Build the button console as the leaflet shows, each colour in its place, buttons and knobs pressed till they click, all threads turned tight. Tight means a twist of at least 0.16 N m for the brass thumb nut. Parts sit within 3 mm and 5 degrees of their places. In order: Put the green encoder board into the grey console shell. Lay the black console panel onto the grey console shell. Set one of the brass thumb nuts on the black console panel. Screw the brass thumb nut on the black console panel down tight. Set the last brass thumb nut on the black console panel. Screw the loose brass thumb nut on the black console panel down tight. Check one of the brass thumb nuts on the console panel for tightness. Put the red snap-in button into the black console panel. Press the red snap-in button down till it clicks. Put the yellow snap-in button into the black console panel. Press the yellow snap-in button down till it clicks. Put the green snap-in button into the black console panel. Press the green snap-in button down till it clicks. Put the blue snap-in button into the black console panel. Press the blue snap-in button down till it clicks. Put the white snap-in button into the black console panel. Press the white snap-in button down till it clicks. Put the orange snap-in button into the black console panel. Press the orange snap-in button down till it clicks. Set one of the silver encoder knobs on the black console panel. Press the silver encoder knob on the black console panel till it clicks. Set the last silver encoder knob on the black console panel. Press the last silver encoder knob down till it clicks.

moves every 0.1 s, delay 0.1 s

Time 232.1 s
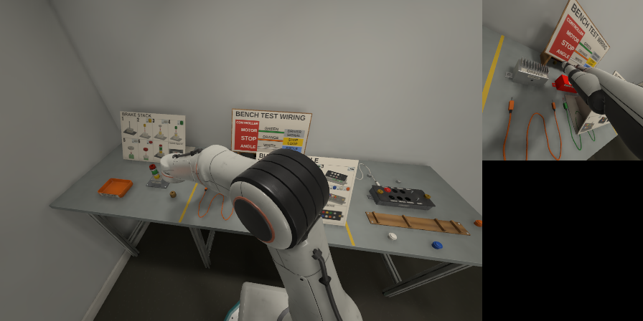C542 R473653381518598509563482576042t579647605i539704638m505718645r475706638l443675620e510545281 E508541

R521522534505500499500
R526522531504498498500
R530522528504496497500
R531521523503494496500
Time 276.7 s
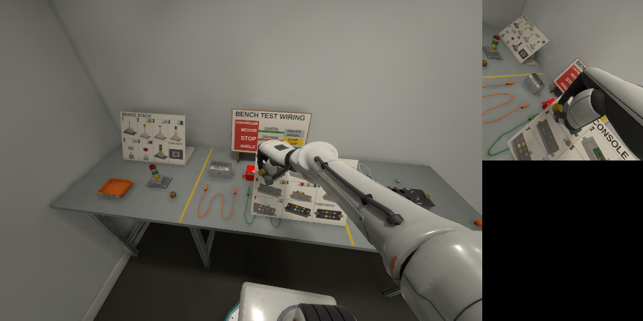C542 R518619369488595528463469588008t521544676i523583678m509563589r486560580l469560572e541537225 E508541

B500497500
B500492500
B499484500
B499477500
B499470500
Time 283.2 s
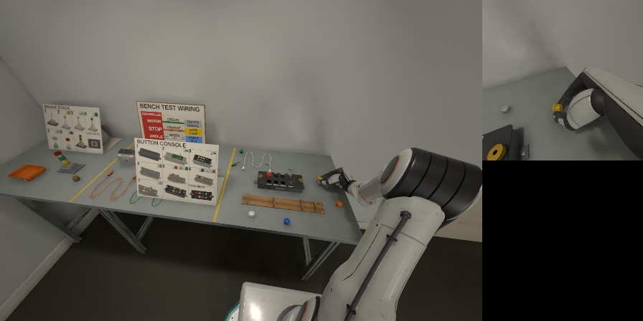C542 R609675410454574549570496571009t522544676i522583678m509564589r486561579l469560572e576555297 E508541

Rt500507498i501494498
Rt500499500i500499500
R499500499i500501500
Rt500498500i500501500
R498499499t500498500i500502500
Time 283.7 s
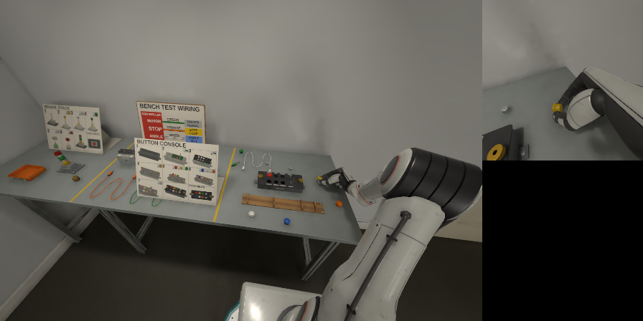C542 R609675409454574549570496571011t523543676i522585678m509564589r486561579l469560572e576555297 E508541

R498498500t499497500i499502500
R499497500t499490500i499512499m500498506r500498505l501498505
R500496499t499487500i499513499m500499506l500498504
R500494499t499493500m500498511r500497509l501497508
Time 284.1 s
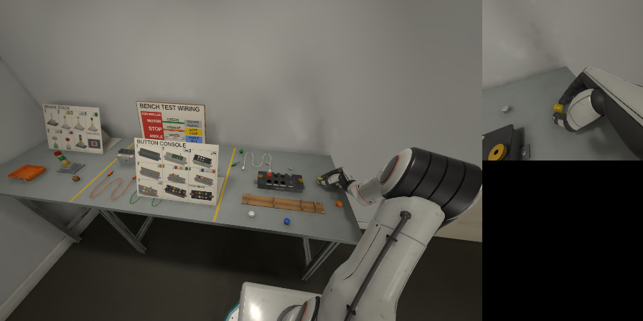C542 R608675409454574549570496572017t522539676i522589678m509564590r486560580l469559573e576555297 E508541

R500492499499500499500t499500500i500504500m499500506r500499506l500499505
R498489500496499495500t500503500m499501505r500500505l500500504
R497487501493499490500m500500503r500500503l501500502
R496488502491499487500m500500503r500500503l501500502
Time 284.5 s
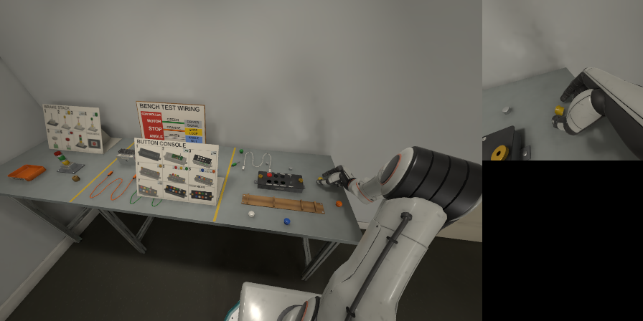C542 R608672409456577547569496572027t521533676i522600678m509562600r486558589l469557581e574553295 E508541

R495492502490498486500m500500503r500500503l501500502
R496494502490499485500m500500503r500499502l500500502
R496494502490499484500m500500503r500499502
R495495502490499484500l501499501
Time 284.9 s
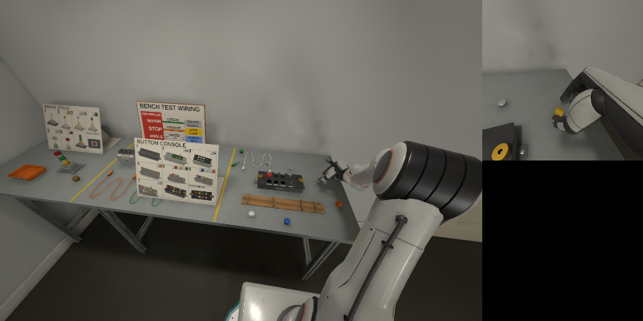C542 R608669410473590534567492574026t521533676i522600678m509562603r486558593l469556583e567548293 E508541

R496495503491499484500l501499501
R496497503490499485500
R495498502489499485500
R495498502488499486500
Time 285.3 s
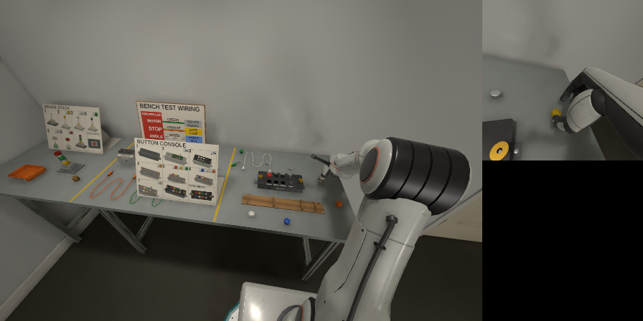C542 R608668411496598521563487577026t521533676i522600678m509562605r486557594l470555585e560547294 E508541

R495498502488499487500
R495499503488500487500
R495499503487500487500
R496500503487500487500
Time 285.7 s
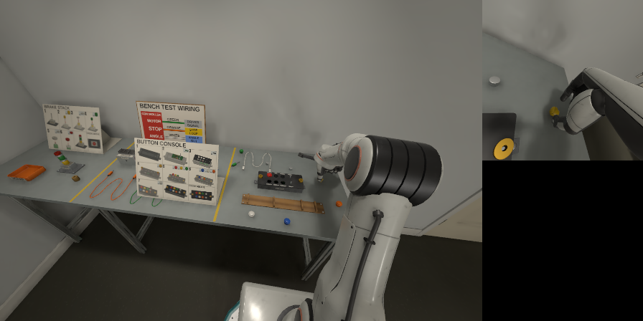C542 R607668411516599503559488580026t521533676i522600678m509562605r486557594l470555585e556548298 E508541

R496501503488501487500
R496501503488502487500
R496500504487503487500
R497501504487504487500
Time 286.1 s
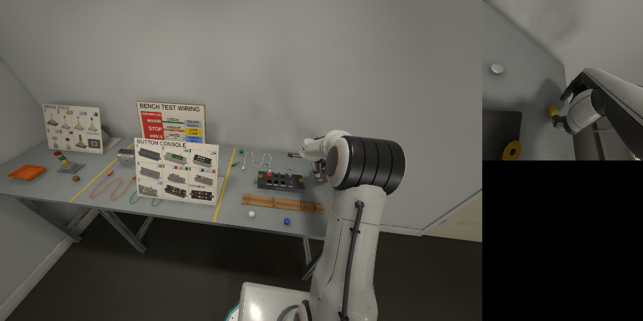C542 R606668411535592484558492581026t521533676i522600678m509562605r486557594l470555585e552553306 E508541

R497502503488505487500
R498502502489505489500
R498502503490506490500
R499501502492505493500
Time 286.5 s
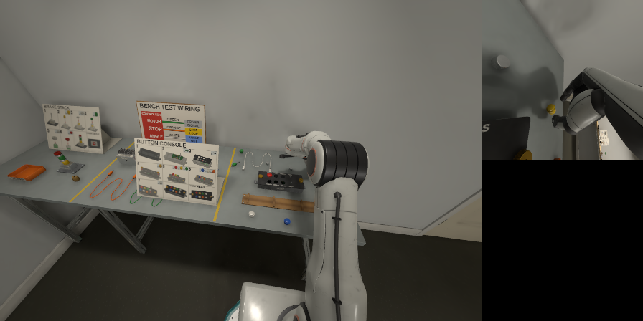C542 R606668412549580465563495578026t521533676i522600678m509562605r486557594l470555585e548563316 E508541

R499501501495504495500
R500500500497502497500
R500500499499501499500
hold
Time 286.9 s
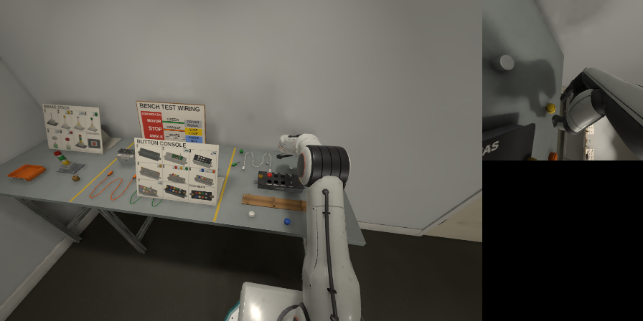C542 R606668412553572455567496574026t521533676i522600678m509562605r486557594l470555585e546570322 E508541

hold
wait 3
R499499498
hold
hold
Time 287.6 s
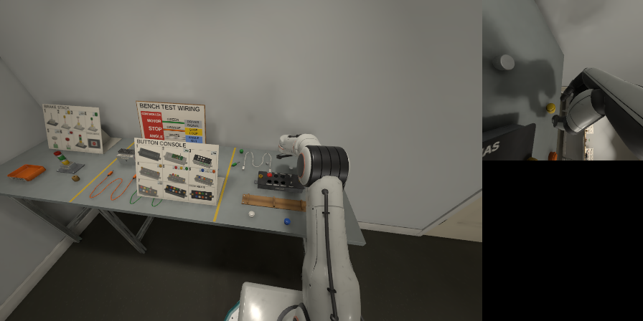C542 R605668412553572455567496574026t521533676i522600678m509562605r486557594l470555585e546570322 E508541

hold
R502507499500501500500
R503514499
R502515498500501500500
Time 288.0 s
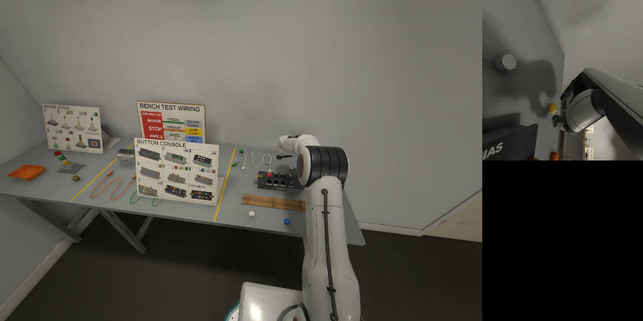C542 R606670412553572455568496573026t521533676i522600678m509562605r486557594l470555585e546571323 E508541

R500511499
R500508499
R500504500
R500501499
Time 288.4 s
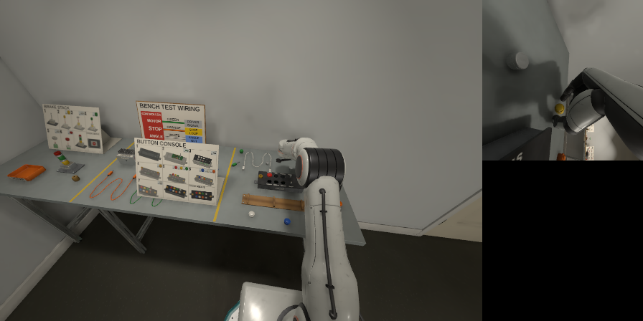C542 R606675412553572454569496573026t521533676i522600678m509562605r486557594l470555585e546574325 E508541

R500500499
hold
Rt501500501
Rt501502500
R501499499t501504500i500497500
R501498499t501505500
Ri500497500
Rt500504500i499497500
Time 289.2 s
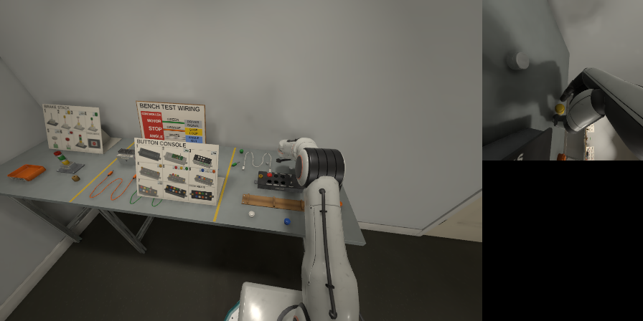C542 R606675412552572454569496573022t521537676i522598678m509562605r486557594l470555585e546574325 E508541

Rt500504500i500497500
R500499499t500504500i500496500
Rt500504500i500496500
Rt500504500i500496500
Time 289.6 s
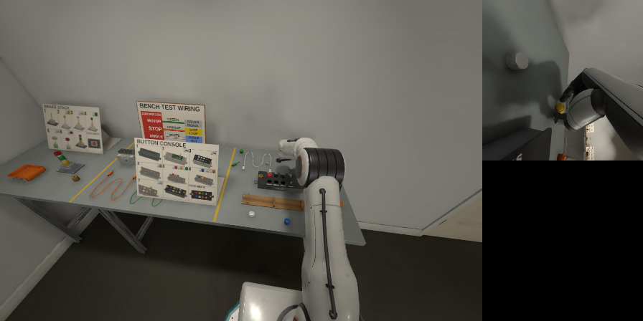C542 R606675412553572454569496573015t522542677i522595678m509562605r486557594l470555585e546574325 E508541

Rt500504500i500496500
Rt500504500i500496500
Rt500501500i500499500
Rt500505498i500495498m500500498r500500498l500500498
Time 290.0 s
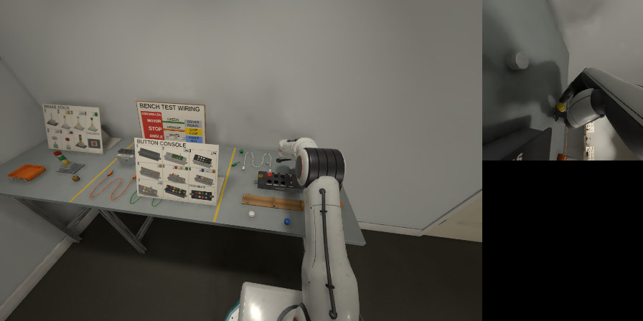C542 R606675412553572454568496573010t522545677i522591678m509562605r486557594l470555585e546574325 E508541

R500497499t501510497i501490497m500499495r500500496l501500496
R497486498502498501500t501512497i502489497r500500496
R492473497505495501500m500500495r500500496l501501496
R485467496508490503500m500500495r500500496l501501496
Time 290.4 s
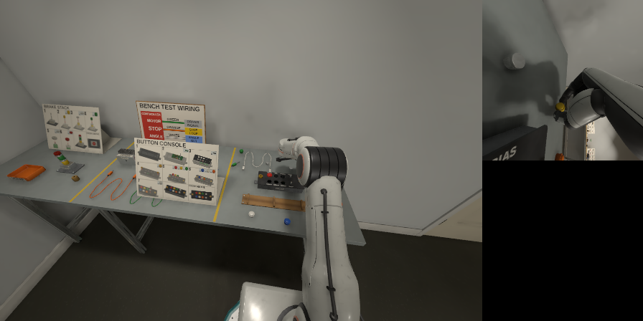C542 R605672411553573457567495574008t522546676i522590678m509561601r486557590l470556581e546572323 E508541

R480471494509487506500i501489497r500500496
R478476494510486507500m500500496r500501496l500501497
R477481494511486508500m500500496r500501496l500501497
R477486494511487510500
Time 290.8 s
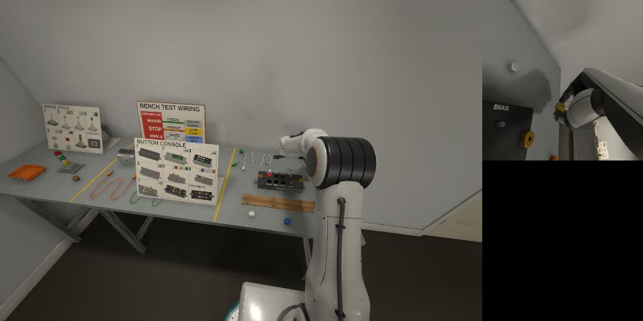C542 R596660411553582479552488585008t522546677i522590678m509562595r486557585l470557576e544555308 E508541

R478487494510488512500m500500496r500501496l500501497
R480489495509489513500
R479491495510490514500m500501497r499502498l500501498
R479493495509491514500
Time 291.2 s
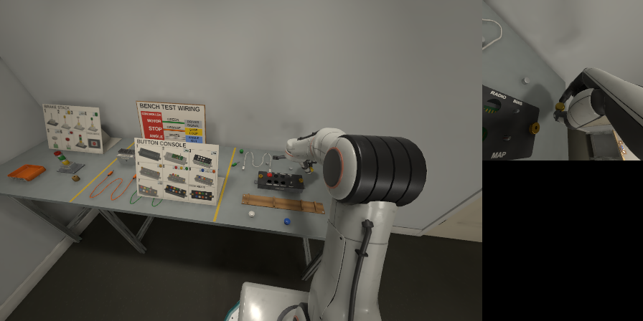C542 R585656410540592501538482591008t522546677i522590677m509562591r486558581l469558573e544544293 E508541

R480493495508491515500m500502499r499502499l500501499
R479494496508491516500
R479496496507491517500t501511497r500502499
R481498496505492516500
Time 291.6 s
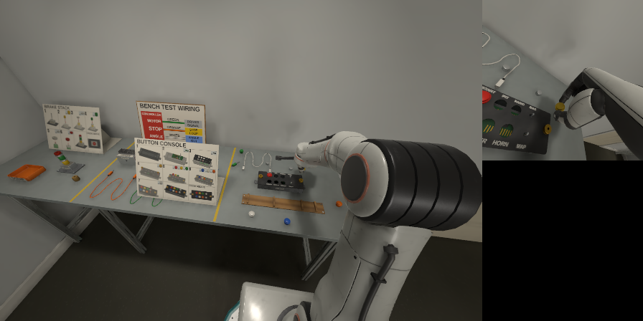C542 R574653410518597516529479593009t522546677i522590677m509564589r486560580l469560572e546539282 E508541

R484498497505493515500
R483499499504493516500
R482500498503493517500
R481502497501493518500
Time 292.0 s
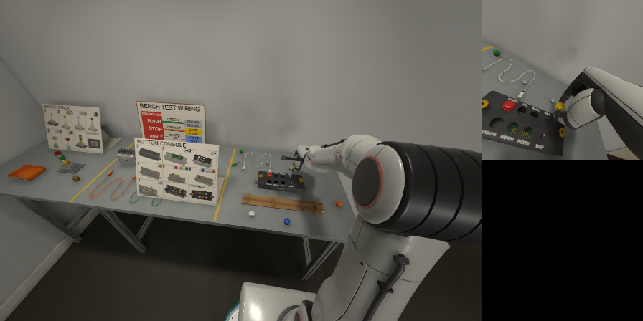C542 R565653409493597523523479595009t522546676i522590677m509564589r486561580l469560572e547538279 E508541

R481503498500492518500
R481504499500492518500
R481505500499492518500
R482506501498491517500
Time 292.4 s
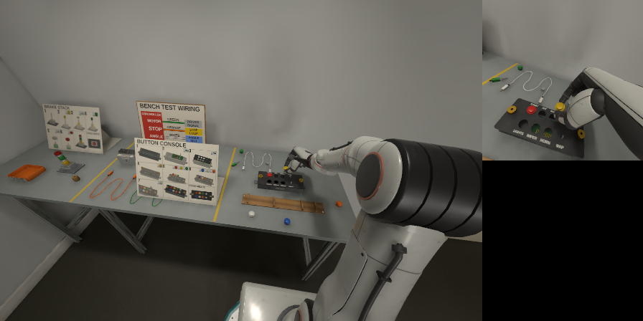C542 R554654408466592520517485597009t522546676i522590677m509564589r486561580l469560572e551539282 E508541

R485509501497492515500
R488511500497494512500
R492513500497495509500
R496510500498497506500
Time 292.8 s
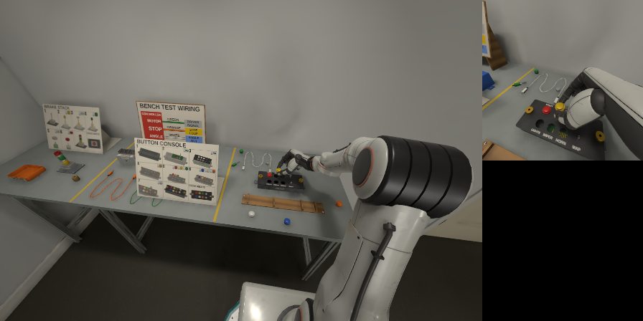C542 R546657408447584511508492599009t522546676i522590677m509564589r486561580l469560572e555544290 E508541

R499504500499499503500
hold
hold
hold
R498506499
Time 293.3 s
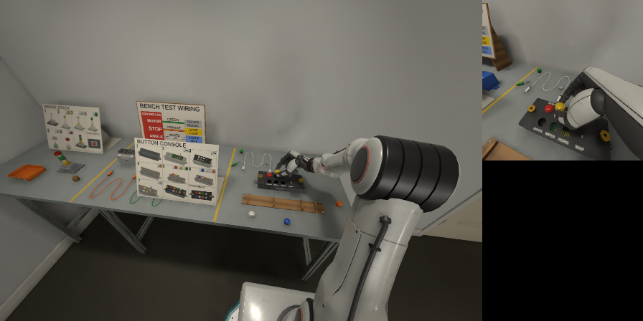C542 R546659408443582509507494600009t522546676i522590677m509564589r486561580l469560572e557546294 E508541

R497512500
R498513500
R500509499
R500504498
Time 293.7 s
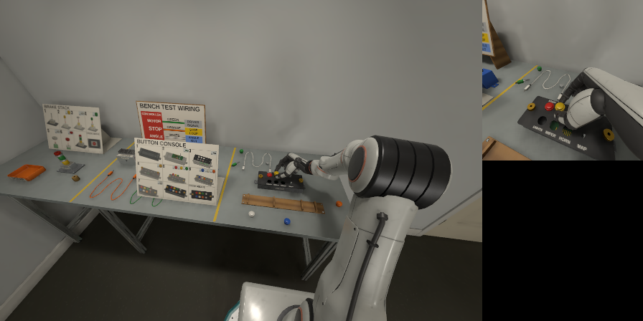C542 R545664408443582509507494600009t522546676i522590677m509564589r486561580l469560572e557547296 E508541

R500503498
hold
hold
R499502500496500500500t497510497
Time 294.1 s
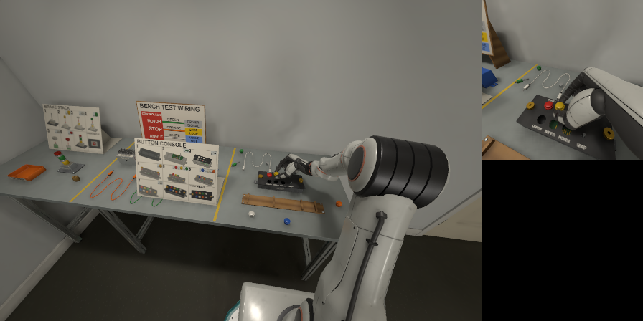C542 R545664408443582509507494600009t524547676i522590678m509564589r486561580l469560572e558548296 E508541

R499503502493500501500
R500502502495500500500
R500502500
hold
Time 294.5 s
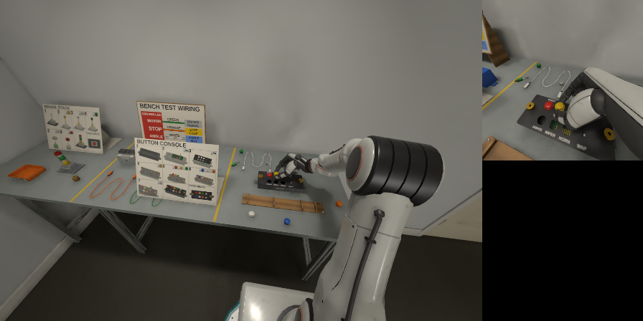C542 R545665409443582503507501600009t523546676i522590677m509564589r486561580l469560572e558549298 E508541

R500502498500500500500
hold
R500499499
hold
hold
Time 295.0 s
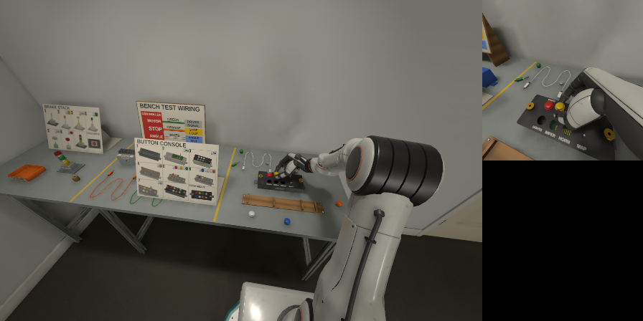C542 R545664409443582503507502600009t523546676i522590677m509564589r486561580l469560572e558548298 E508541

hold
R500499499
hold
hold
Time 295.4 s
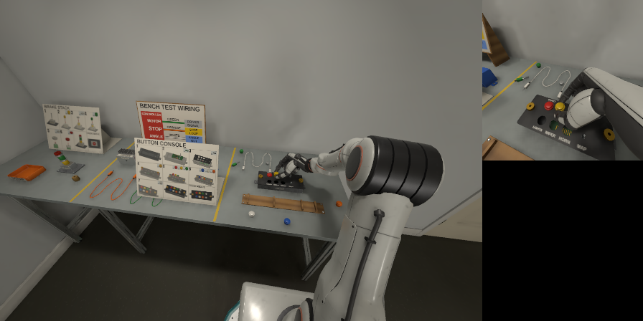C542 R545664409443582503507502600009t522546676i522590677m509564589r486561580l469560572e558548298 E508541

hold
Ri501490498
R500500499t500505499i501495499
R500501498t500499500i500500499
R500502498i500501500
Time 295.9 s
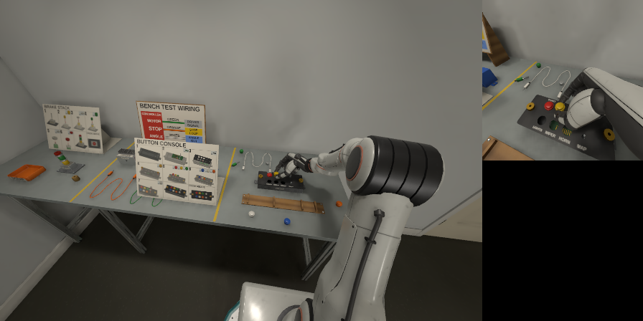C542 R545664409443582503507502600010t522546676i522590678m509564589r486561580l469560572e558548298 E508541

Rt500498500i500501500r501500500l499500500
Rt499497500i500502500
hold
Rr499500500l501500500
Rt498498500i500502500
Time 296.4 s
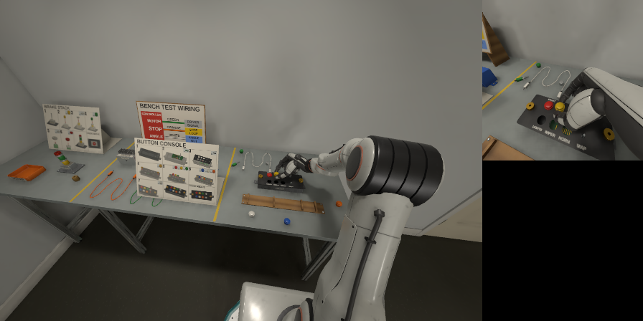C542 R545665409443582503507501600012t523545676i522592677m509564589r487561580l468559572e558548298 E508541

Rt498497500
R500500499i500502501
Rt498497501
R500499498t498496501i499504501m499498516r500496514l502496513
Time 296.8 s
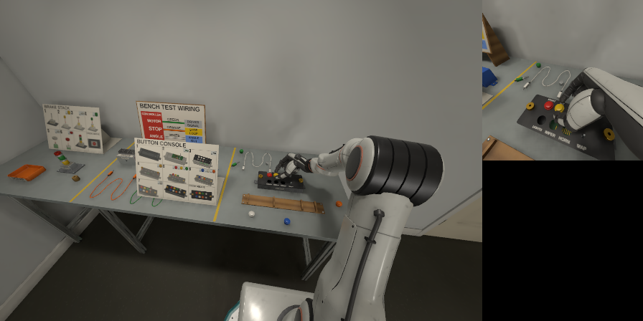C542 R545665409443582503507501600014t523543676i522593677m509564589r486561580l468560572e558548298 E508541

R499496498500500498500t499502500i499498500m499498515r500496513l502496512
R498491498500500494500t500506498i500492498m500499506r500499505l501499505
R497486496502500490500t499497500i499498500m500500503r500500503l500500503
R496485492502500487500m500500503
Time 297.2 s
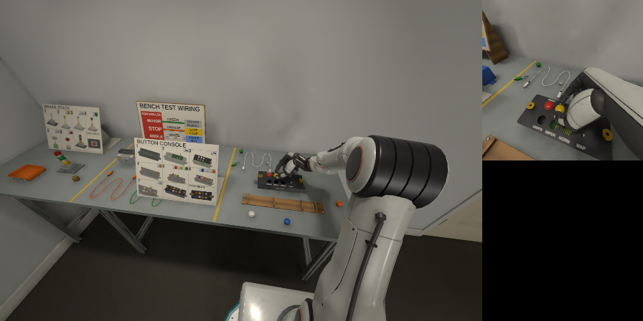C542 R545662408448585503507501600009t522546675i522590677m509561601r486558590l470556582e556547296 E508541

R495491486502500487500i499504501m500500503r500500503l500500502
R495497482502501487500t500498501m500501502r500500501l500500501
R496501485501500491500
hold
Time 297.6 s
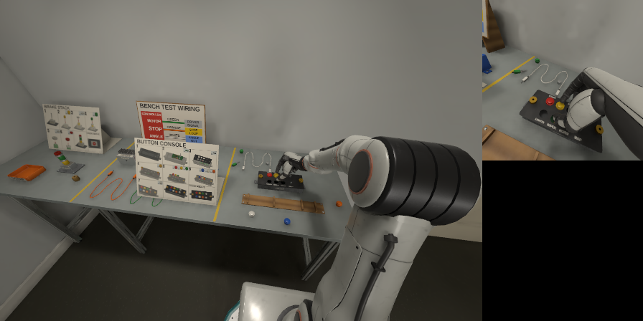C542 R544660402465593507508496600017t521539677i521594678m509561605r486557593l469556584e550541286 E508541

hold
R501500499500500500500
hold
hold
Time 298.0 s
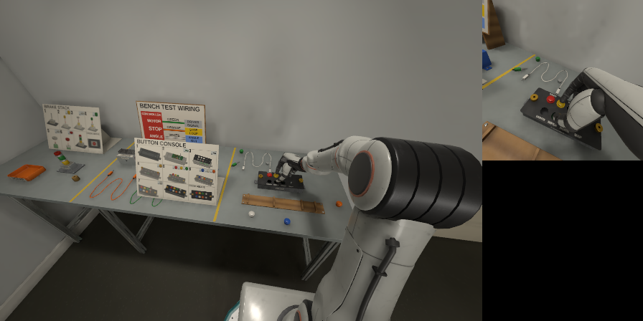C542 R544661402466594507507496600017t521539677i521594678m509562605r486557594l469555585e549540284 E508541

R500500499
R500506499
R500512499
R499515499
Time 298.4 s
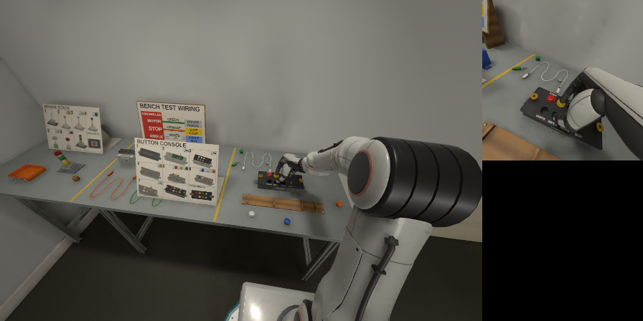C542 R544662402466594507507495600017t521539677i522593678m509562605r486557594l469555585e549540285 E508541

R499519497
R499519495
Ri498504502
Ri498505502
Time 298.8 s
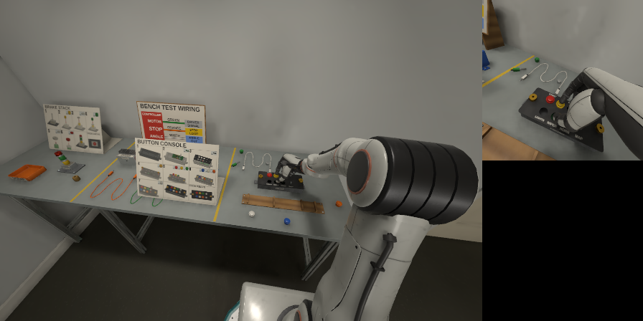C542 R544663403466594510507492599016t521539677i523590677m509562605r486557594l469555585e550541287 E508541

Ri497506503
R498517495t500497500i497510503
R498506496t500494500i497514502
R497495498496500500500i497516502
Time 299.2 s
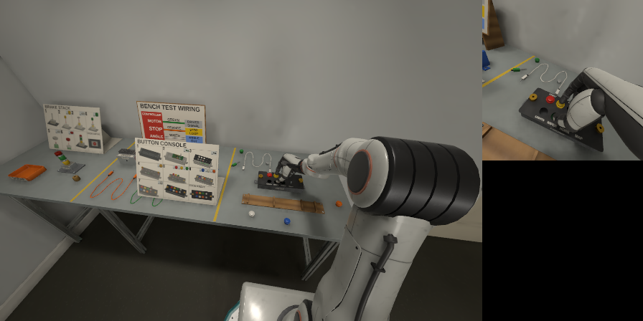C542 R544662403466594510507492599017t521538677i522591678m509562605r486557594l469555585e550541286 E508541

R491487509500503499500i497515501
R485483520505507499500i500503500
R479489528507509498500i501495499
R475495534506510497500i501493499
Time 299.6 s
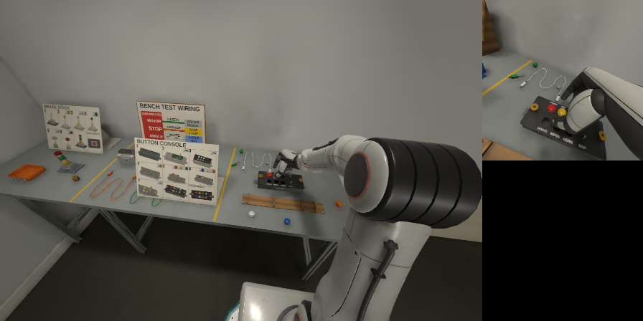C542 R540657408468594515514489598029t521534677i520605679m509562605r486557594l469555585e547540284 E508541

R474500537503511497500i501495499
R474501538501512498500
R476501534500511498500
R480499530501509498500
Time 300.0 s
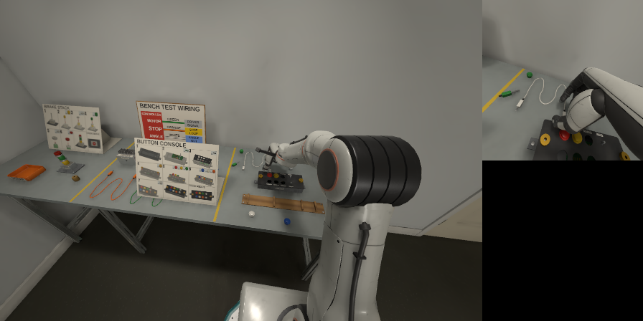C542 R528659424475594523529485594026t521533677i522600678m509562605r486557594l469555585e542543292 E508541

R483498529502509499500
R481500532502511499500
R476502538502513499500
R474504540501515500500
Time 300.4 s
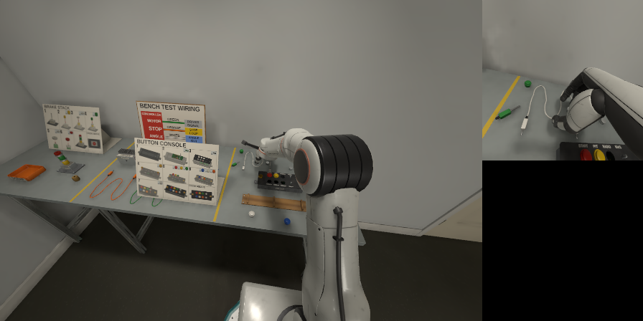C542 R520660438480594527543484589026t521533677i522600678m509562605r486557594l469555585e535549301 E508541

R475505539500515502500
R475505540500515503500
R476506539500515505500
R478507535499513506500
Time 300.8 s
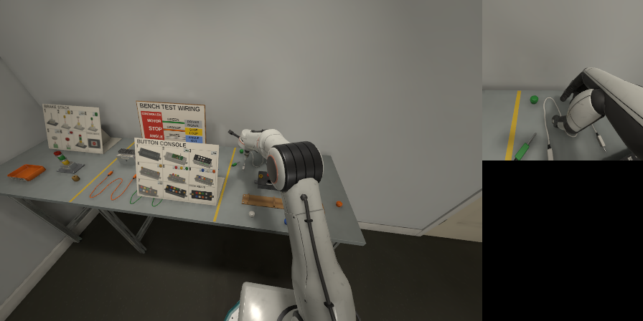C542 R508663456484594529562487577026t521533677i522600678m509562605r486557594l469555585e526563315 E508541

R481506531499512507500
R486505523500509506500
R490503517501506505500
R495500509502503503500
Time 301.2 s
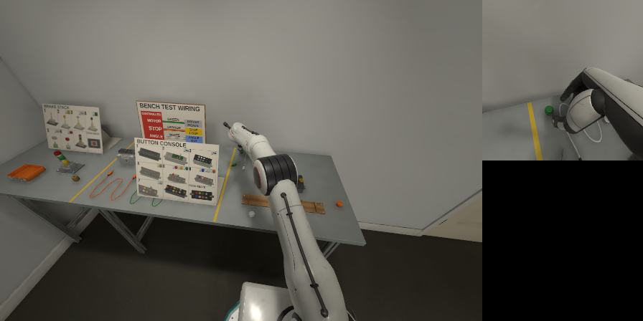C542 R500667468480593530575495566026t521533677i522600678m509562605r486557594l469555585e520581326 E508541

hold
R501498499501500500500
hold
R500500499t501503500i500498500
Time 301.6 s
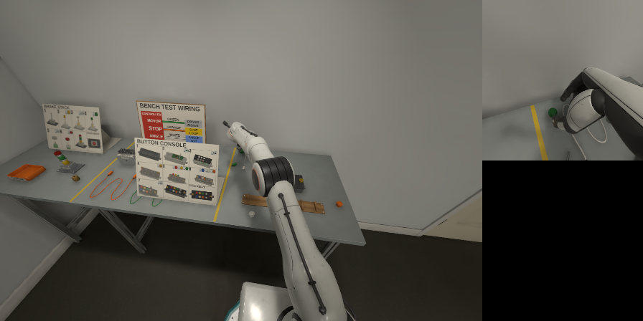C542 R499666470479593531576496565026t521533677i522600678m509562605r486557594l469555585e519585328 E508541

R497508501t501505500i500495500
R493516504t500505500
R493518505t500505500i500495500
R496515504t500505500i500495500
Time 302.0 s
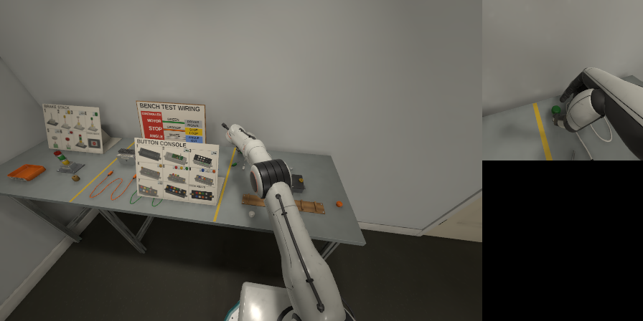C542 R497672471479593531576496565019t522538677i522595678m509562605r486557594l469555585e518588329 E508541

R499507502t500505500i500495500
R501501500500500501500t500505500i500495500
R501498499t500505500i500495500
Rt500501500i500499500
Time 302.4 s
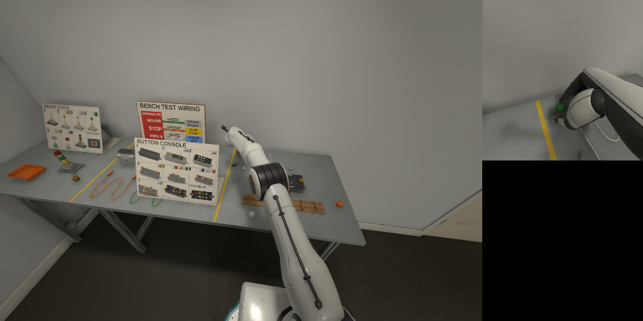C542 R496675472478593531576496565011t522544677i522590678m509562605r486557594l469555585e517593331 E508541

Rt500504499i500495499m500500499r500500499l501500499
Rt500507497i501492497m500500496r500500496l501500496
Rt500510497i501490497m500499495
Rm500500495r500500496l501501496
Rt501511498i501491498m500500495r500500496l501501496
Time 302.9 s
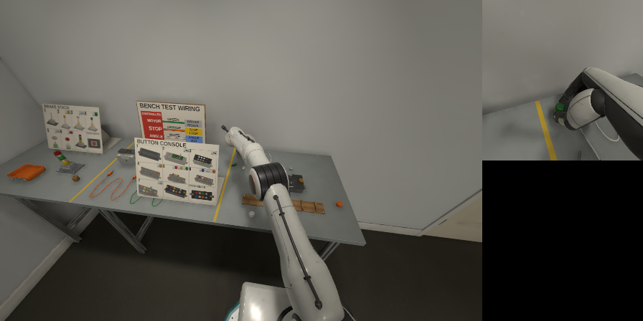C542 R496675472478593531576496565010t521544676i522588678m509562602r486557590l470556582e517593331 E508541

Rm500500496r500500496
Rm500500496r500501496l500501497
R502498499m500500496r500501496l500501497
hold
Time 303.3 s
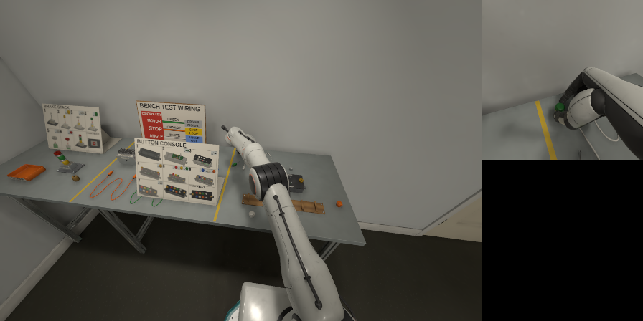C542 R496675472478593531576496565009t521545677i522589678m509562597r486557586l470557577e517593331 E508541

Rm500500496r499501496l500501497
Rm500500496l500501497
hold
R504495494m500502498r500502499l500501499
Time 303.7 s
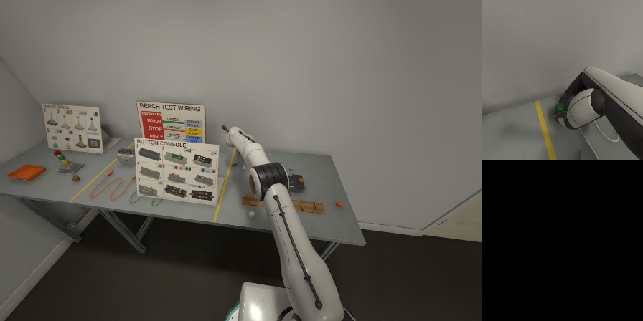C542 R496675472478593531576496565009t521545677i522589678m510562592r486558581l469558574e518593331 E508541

R510488486
R519482478
R526482469r499502499
R530484463
